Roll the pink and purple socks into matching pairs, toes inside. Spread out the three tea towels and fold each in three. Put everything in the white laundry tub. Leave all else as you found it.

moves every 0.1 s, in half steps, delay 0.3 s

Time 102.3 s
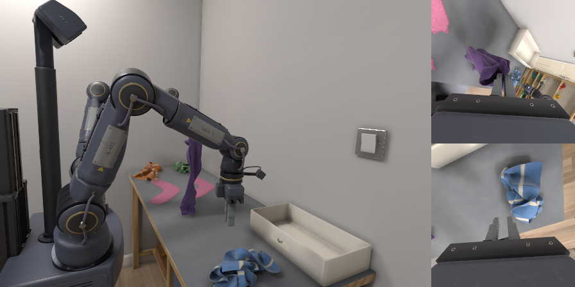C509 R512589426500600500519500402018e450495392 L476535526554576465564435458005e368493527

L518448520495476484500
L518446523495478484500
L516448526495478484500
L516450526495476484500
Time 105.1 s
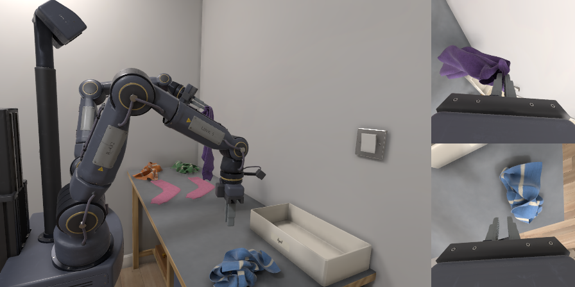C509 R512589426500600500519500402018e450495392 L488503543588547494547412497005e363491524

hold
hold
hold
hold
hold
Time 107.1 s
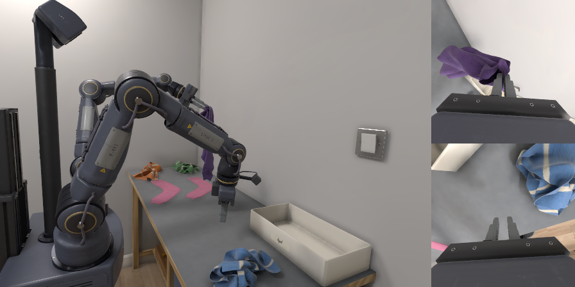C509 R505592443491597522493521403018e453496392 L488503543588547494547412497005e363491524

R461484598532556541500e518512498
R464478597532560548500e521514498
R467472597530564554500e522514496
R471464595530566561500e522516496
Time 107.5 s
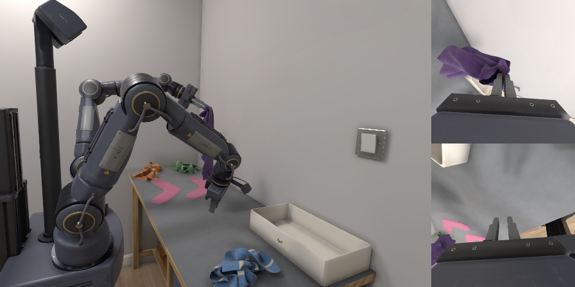C509 R497591464482585549450535420018e457499393 L488503543588547494547412497005e363491524

R477460587527566569500e524518495
R484456580525566575500e524518495
R491454575523566584500e525520493
R498454565520566591500e524522490
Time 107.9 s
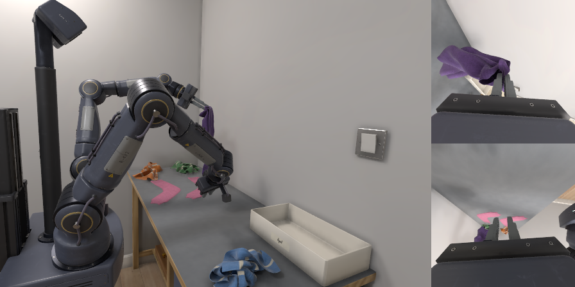C509 R491584484478563575408514462018e462502392 L488503543588547494547412497005e363491524

R503460551518562594500e524522490
R507466542516560598500e524522490
R513474534514556604500e524522488
R514480525511552604500e523524489
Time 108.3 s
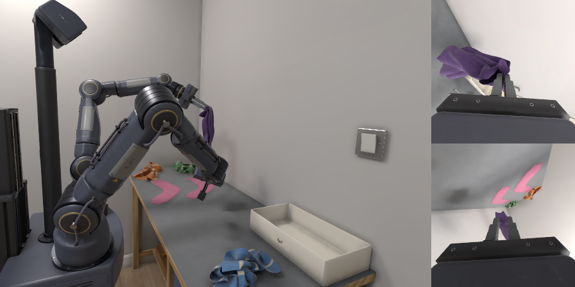C509 R491574499487537592413452507018e466506390 L488503543588547494547412497005e363491524

R512488518511548604500e521524488
R506496512509544603500e519522487
R503504507508542605500e519524487
R498508503506538601500
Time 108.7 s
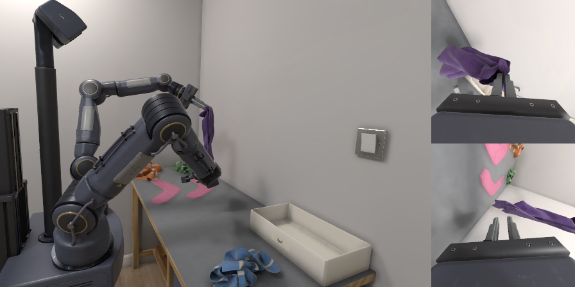C509 R493570505502524597480405524018e471511388 L488503543588547494547412497005e363491524

R492512501506534598500e515522489
R486512499506530594500e518524486
R482512497506526588500e515522486
R480512498503522581500
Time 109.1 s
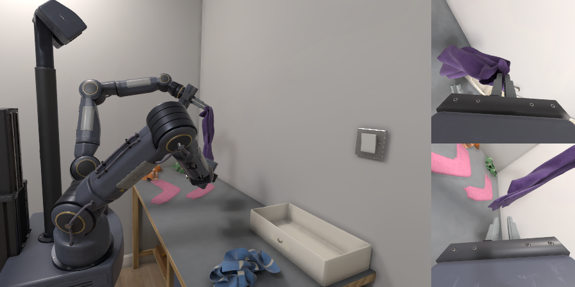C509 R493572506512525596559421513018e475515385 L488503543588547494547412497005e363491524

R477512498501520574500
R474510496501516567500
R474508496501514560500
R478506496501512553500
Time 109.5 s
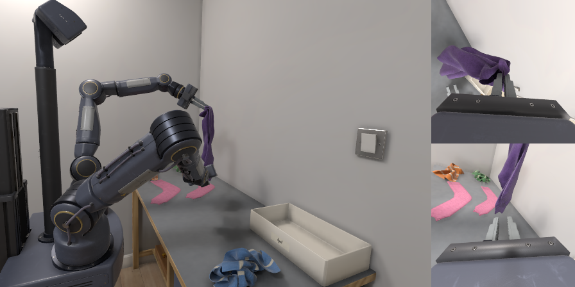C509 R489575506512530595596472497018e477519383 L488503543588547494547412497005e363491524

R478504496501510543500
R480502498500506534500
R484500498500504524500
R491500499499502514500
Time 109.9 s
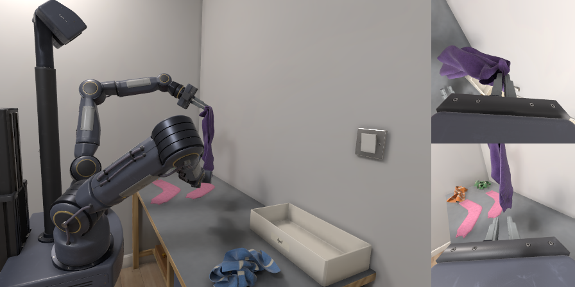C509 R484577505508533594598512487018e478521381 L488503543588547494547412497005e363491524

R496500499501502506500
hold
hold
R498498499
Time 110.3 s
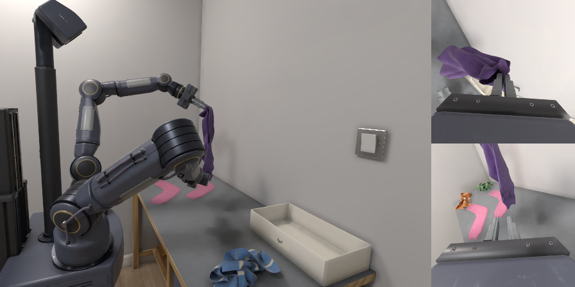C509 R482577505506534594596525485018e479522380 L488503543588547494547412497005e363491524

hold
hold
R500498497
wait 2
R498498499500500500540
R498498499500500500540 L497498493
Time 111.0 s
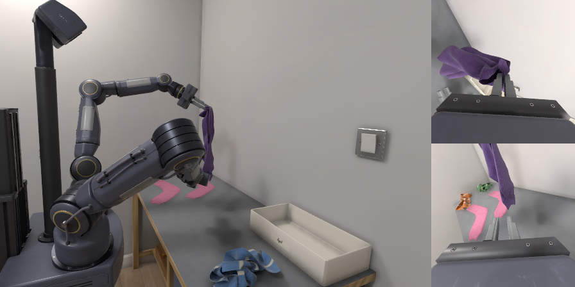C509 R482577505506534594596525485018e479522380 L488503543588547494547412497005e363491524

R498498499500500500540 L495498486
R498498499500500500540 L492498477
R498498499500500500540 L488496472
R498498499500500500535 L486496465
L488498462
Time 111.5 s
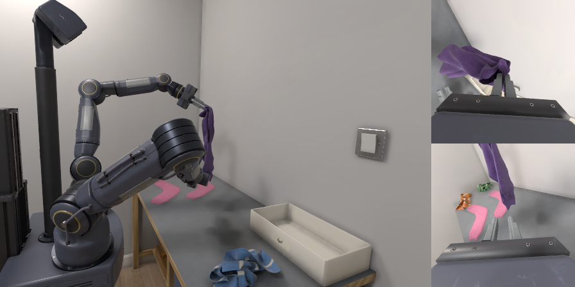C509 R482577505506534594596525485036e479522380 L488503541588547494547412497005e362491523

L488498462
L488496462
L487496461
L485498462
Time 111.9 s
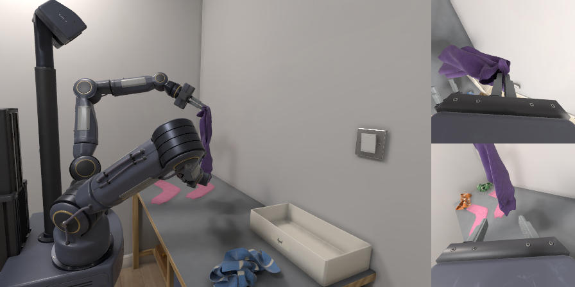C509 R482577505506534594596525485071e479522380 L485503532588547494547412497005e358490521

L485498462
L487496463
L489496465
L489498467
